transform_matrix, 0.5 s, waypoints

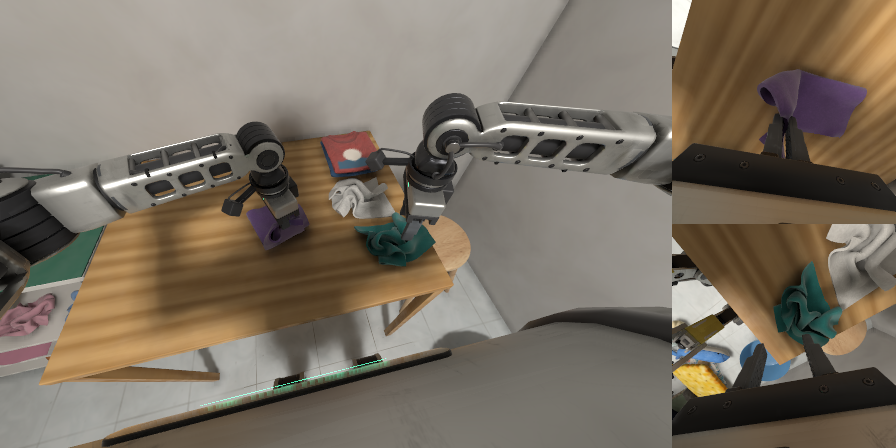R 339 -210 170, 0 0 -100, 94 -33 0, 51. L 438 43 111, 3 2 -100, 92 38 4, 7. Base. Head -12 55. Camera 110 -15 541, 56 -12 -82, -21 -98 0
right matrix: 0.328 0.945 0.003 0.339 0.945 -0.328 -0.003 -0.210 -0.002 0.004 -1.000 0.170; gripper: 0.051
left matrix: -0.385 0.922 0.033 0.438 0.923 0.385 0.019 0.043 0.005 0.038 -0.999 0.111; gripper: 0.007
base: 0.000 0.000 0.000
head: -0.209 0.960

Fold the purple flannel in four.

right matrix: 0.328 0.945 0.003 0.339 0.945 -0.328 -0.003 -0.210 -0.002 0.003 -1.000 0.169
left matrix: -0.385 0.923 0.014 0.456 0.923 0.385 0.014 0.051 0.007 0.018 -1.000 0.121; gripper: 0.006
